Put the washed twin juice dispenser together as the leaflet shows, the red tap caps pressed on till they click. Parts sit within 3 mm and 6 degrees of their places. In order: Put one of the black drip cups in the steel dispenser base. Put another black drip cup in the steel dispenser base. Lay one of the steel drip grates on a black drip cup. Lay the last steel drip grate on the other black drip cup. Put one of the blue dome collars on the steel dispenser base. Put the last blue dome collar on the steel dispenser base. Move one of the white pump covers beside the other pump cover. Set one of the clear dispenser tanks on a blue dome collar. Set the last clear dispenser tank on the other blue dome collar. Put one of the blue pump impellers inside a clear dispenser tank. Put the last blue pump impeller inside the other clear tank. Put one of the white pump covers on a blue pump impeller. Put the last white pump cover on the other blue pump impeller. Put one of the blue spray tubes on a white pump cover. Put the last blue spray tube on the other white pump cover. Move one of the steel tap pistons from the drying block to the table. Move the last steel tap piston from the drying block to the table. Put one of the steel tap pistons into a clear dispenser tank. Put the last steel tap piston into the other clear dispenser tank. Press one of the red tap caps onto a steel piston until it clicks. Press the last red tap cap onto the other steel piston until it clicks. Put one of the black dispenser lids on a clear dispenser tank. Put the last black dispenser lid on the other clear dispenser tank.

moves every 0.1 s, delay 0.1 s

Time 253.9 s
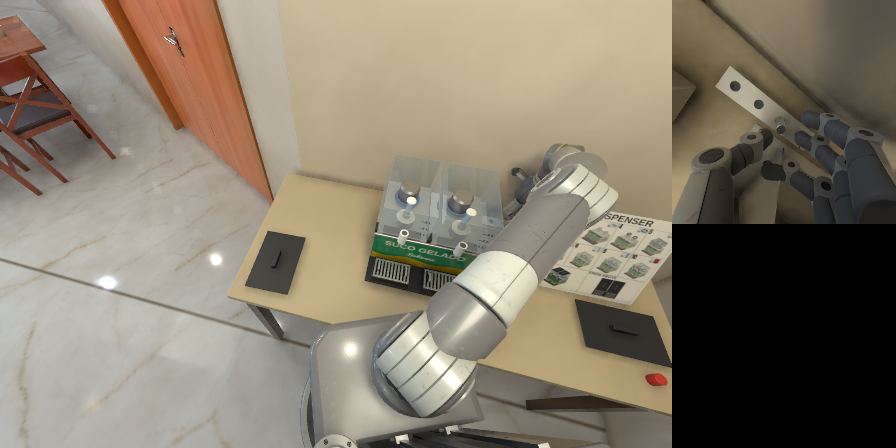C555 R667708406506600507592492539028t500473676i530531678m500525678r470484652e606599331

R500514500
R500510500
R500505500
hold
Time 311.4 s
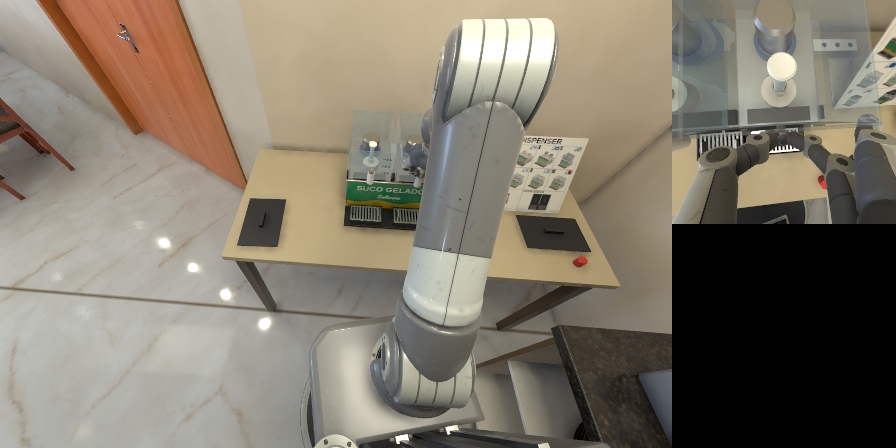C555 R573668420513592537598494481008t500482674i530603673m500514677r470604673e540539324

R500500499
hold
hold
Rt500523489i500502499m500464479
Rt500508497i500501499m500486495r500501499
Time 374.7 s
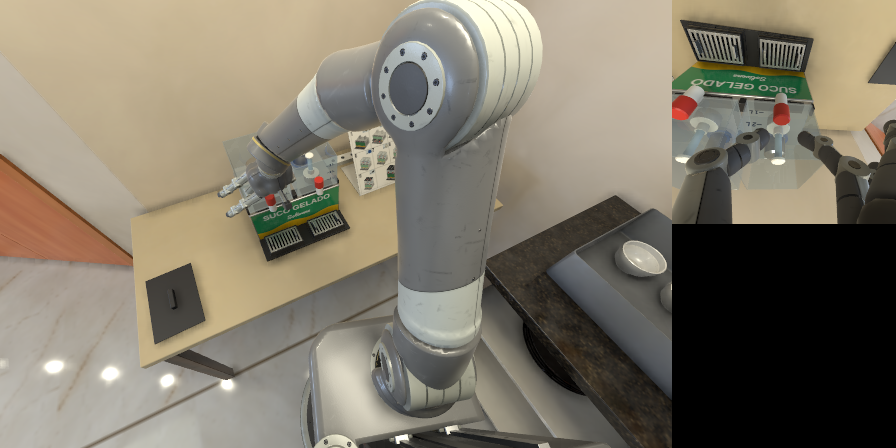C555 R450654387473588538414495450037t500469676i530624657m500529678r470624658e523530307

Rt500482506i500491508m500518504r500491507
Rt500460506i500478516m500536505r500480514
Rt500447500i500471518m500551500r500472517
Ri500475513r500476513
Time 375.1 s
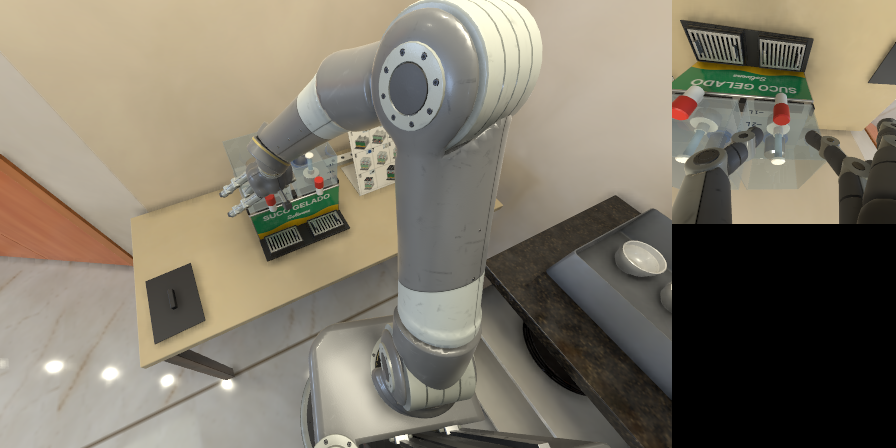C555 R450654387473588538414495450088t500444682i530610668m500555684r470610668e523530307

Rm500526494
Rt500487496i500494503r500494503
Rt500492497i500498501m500506498
hold
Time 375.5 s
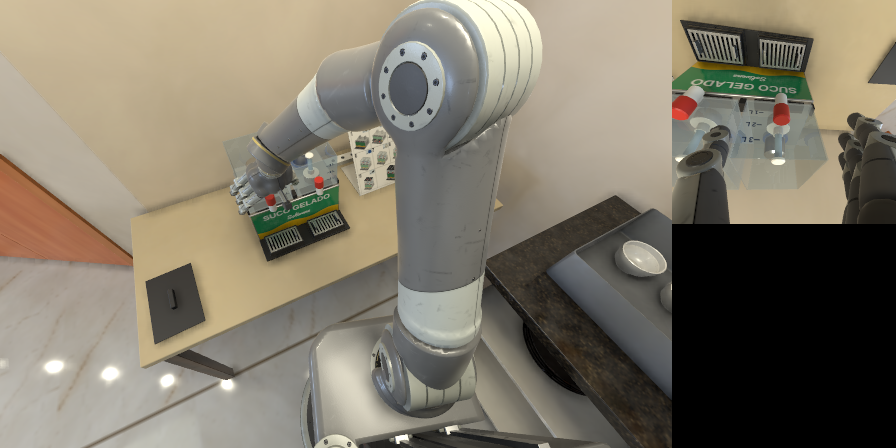C555 R450654387473588538414495450152t500411678i530591678m500589678r470591678e523530307

R499494499t500506498i500491500m500491500r500491500
R497485498t500511499i500488500m500488500r500488500
R488482492498500499500t500510499i500489500m500489500r500489500
R473486483496500498500t500508499i500489499m500489499r500489499
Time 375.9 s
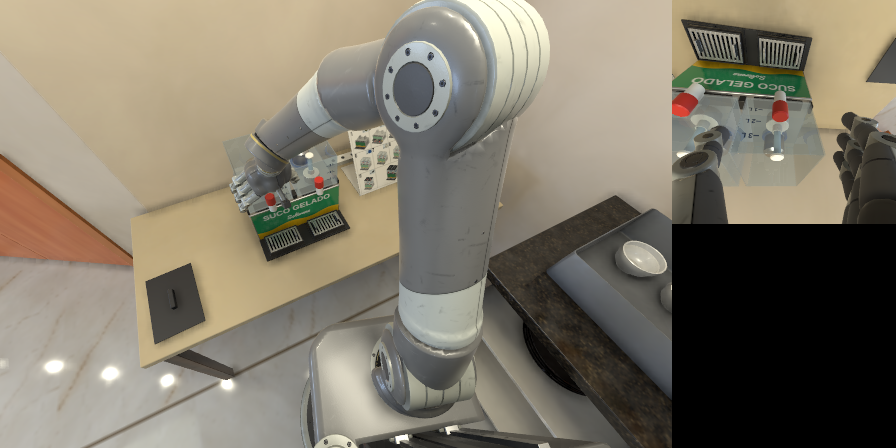C555 R449650386473588538413495450139t500417677i530580678m500580678r470580679e524529304

R462497477495500497500t500507500i500489500m500489500r500489500
R457508473494500496500t500507500i500489500m500489500r500489500
R457516472494500496500t500507500i500488500m500488500r500488500
R458520473494500497500t500507500i500488500m500488500r500489500
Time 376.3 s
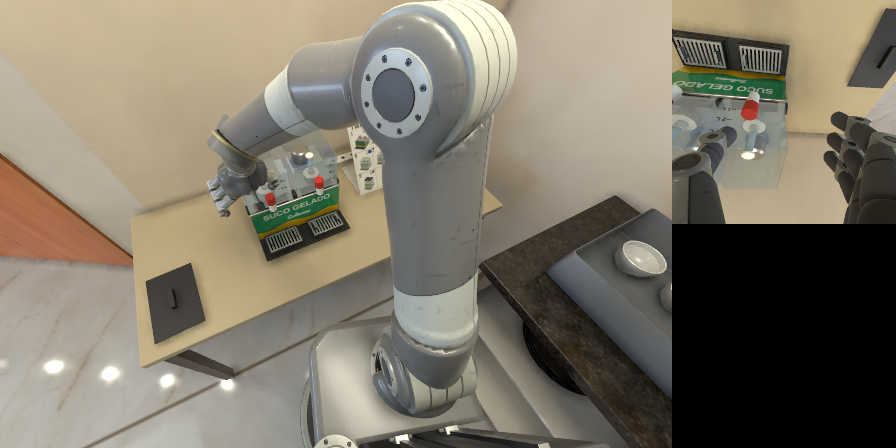C555 R432650375477592531413495450118t500425676i530567678m500567678r470567678e514532308

R459522473494500497500t500508500i500488500m500488500r500489500
R460524474494500497500t500509499i500488500m500488500r500488500
R460525474495500497500t500510499i500488500m500488500r500488500
R461526474495500498500t500510500i500488500m500488500r500488500
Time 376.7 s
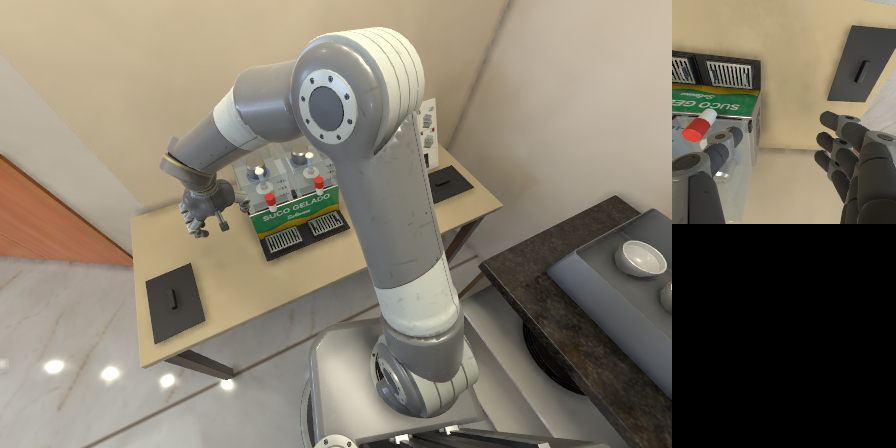C555 R414660363483596522413496451094t500434676i530552678m500551678r470553678e499541315

R461527475495500498500t500511500i500488500m500488500r500488500
R462528476494500497500t500511500i500488500m500488500r500488500
R463529476494500497500t500511500i500488500m500488500r500488500
R463530475495500498500t500512500i500489500m500490500r500489500
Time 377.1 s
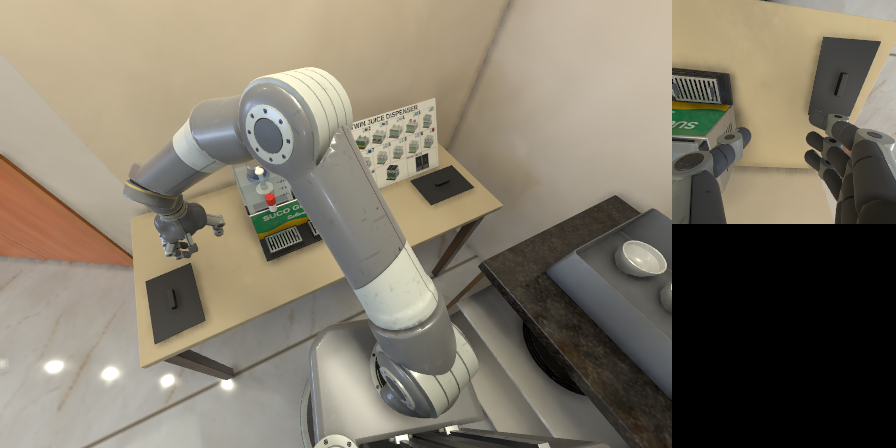C555 R397673351488598514412496452067t500446676i530537678m500537678r470538678e483554319

R463531475495500498500t500512500i500495500m500495500r500494500
R464532477495500498500t500512500i500497500m500497500r500496500
R465533478495500498500t500512500
R466534478496500499500t500504500
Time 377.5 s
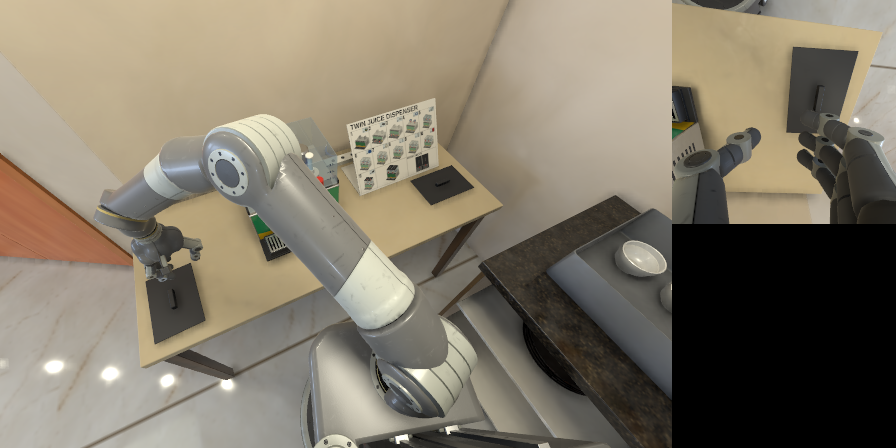C555 R380687340493600506412496453047t500460676i530530678m500530678r470530678e467571319

R468536479496500499500t500505498i500496499m500496499r500496499
R471538481496500499500t500504500i500499500m500499500r500499500
R477535486497500499500t500505500
R486527491
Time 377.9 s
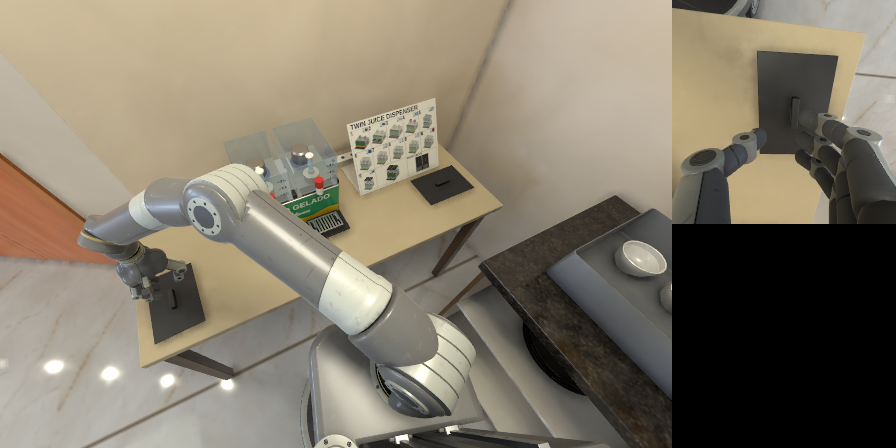C555 R367704331496600499412496453038t500466675i530528678m500528678r470528678e455591316

R494516496499500501500t500506498i500497499m500497499r500497499
R499506499t500502500i500501500m500501500r500501500
Rm500501500r500501500
Rt500499501
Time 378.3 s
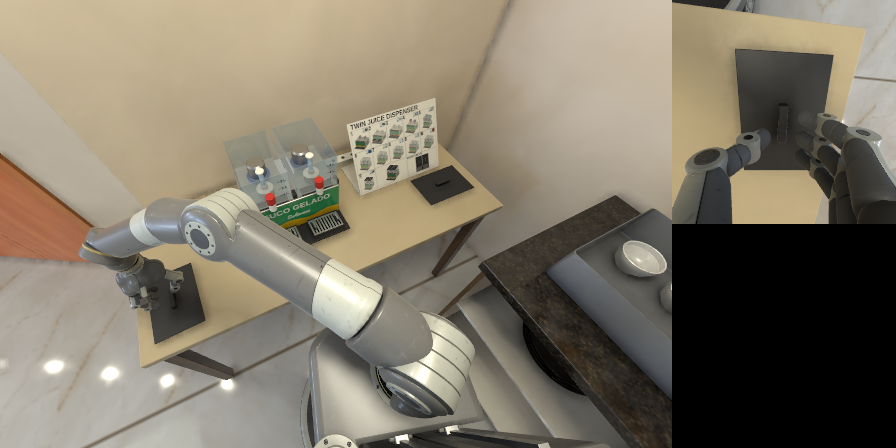C555 R364710329496600498412495453034t500470675i530527678m500527678r470527678e453595316

hold
R500505500
R500513500
R500519500
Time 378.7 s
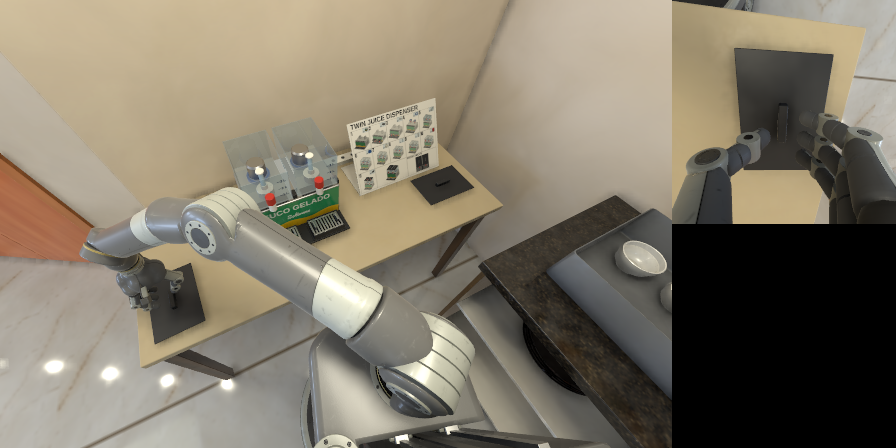C555 R364712329496600498412495453036t500469676i530528678m500528678r470528678e453597316

R499520500
R500518500
R500513500
R500507500
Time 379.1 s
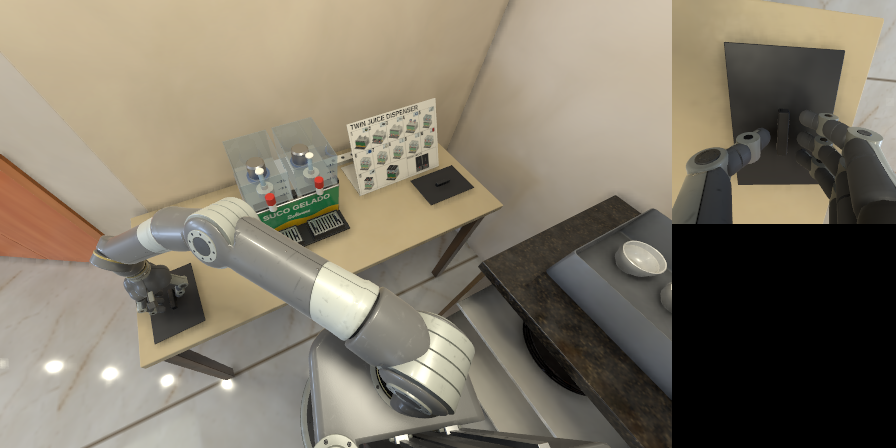C555 R364720329496600498412495453036t500469676i530529678m500528678r470528678e452603315

R500502500
hold
R501500500
hold
Rt500505500i500495500m500496500r500495500
hold
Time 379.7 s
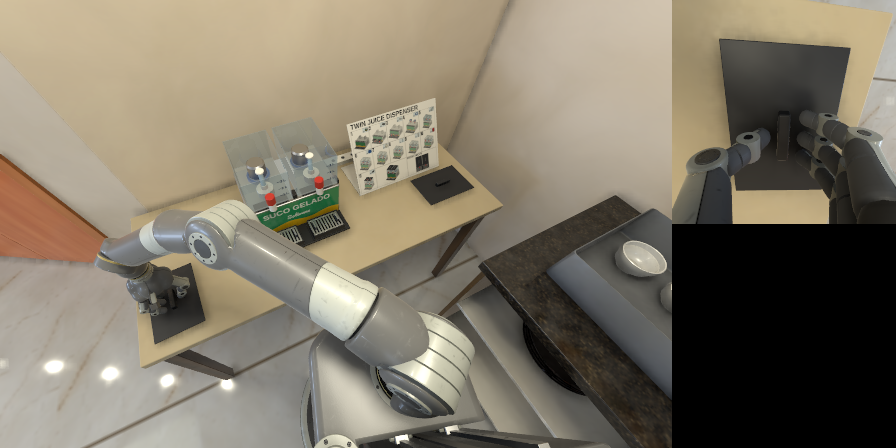C555 R364721329496600498412495453035t500469676i530528678m500528678r470528678e451603315

Rt500505500i500495500m500496500
Rt500505500i500495500m500496500r500495500
Rt500505500i500495500m500496500
Rt500505500i500495500m500496500r500495500
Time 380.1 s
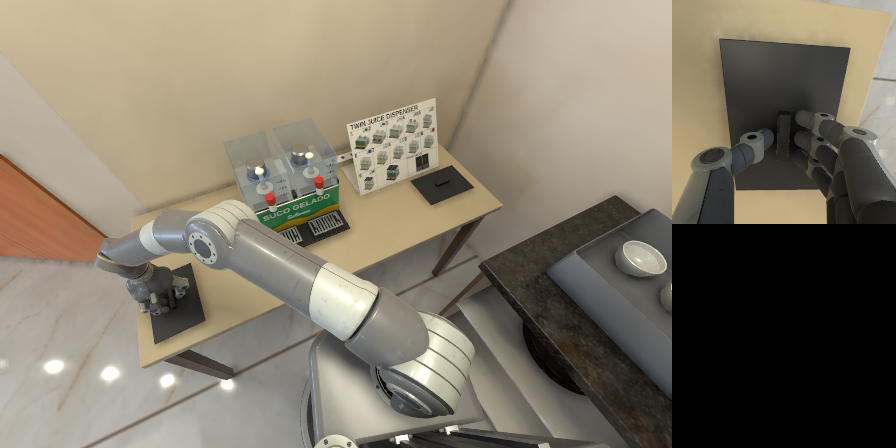C555 R364721329496600498412495453024t500475676i530522678m500523678r470522678e451603316

Rt500505500i500495500m500496500r500495500
Rt500505500i500495500m500496500r500495500
Rt500505500i500495500m500496500r500495500
Rt500499500i500499500m500496500r500499500
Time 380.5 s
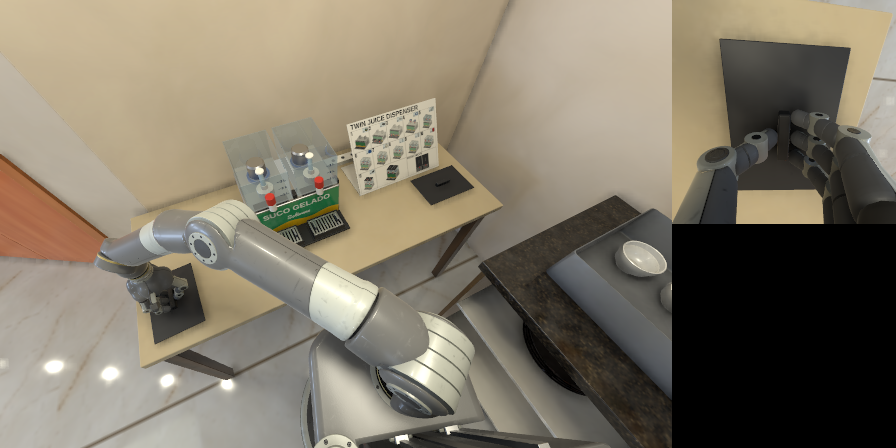C555 R364721329496600498412495453015t500480676i530517678m500518678r470517678e451603316

Rm500496501r500501500
Rt500502499i500499499m500501500r500499499
Rt500512496i500494498m500497498r500494498
Rt500520492i500490496m500493496r500489496
Rt500525489i500487495m500488495r500486495
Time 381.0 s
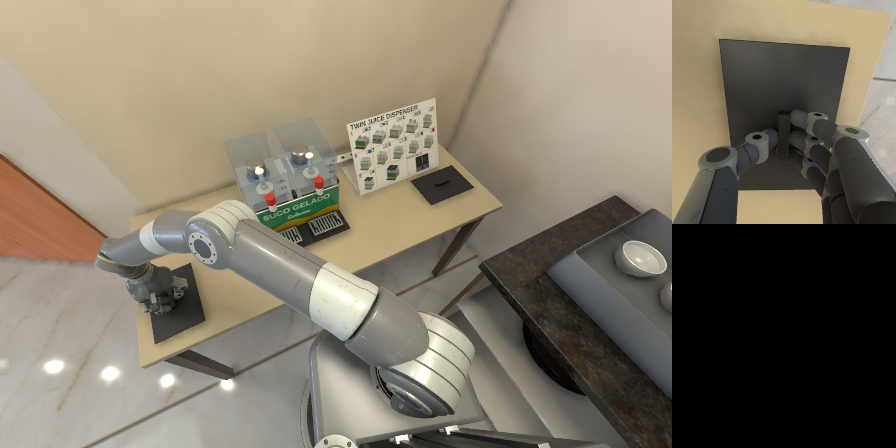C555 R364721329496600498412495453011t500482676i530516678m500516677r470516678e451603315

Ri500487495
Rt500523489
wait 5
R500498500
hold
hold
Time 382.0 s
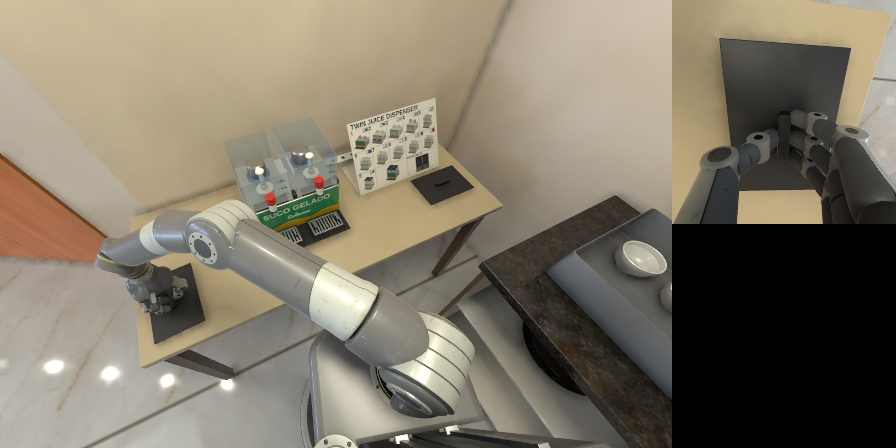C555 R364721329496600498412495453010t500482675i530516678m500516677r470516678e452603315

hold
R501489500
R501477501
R501464502
R504456502
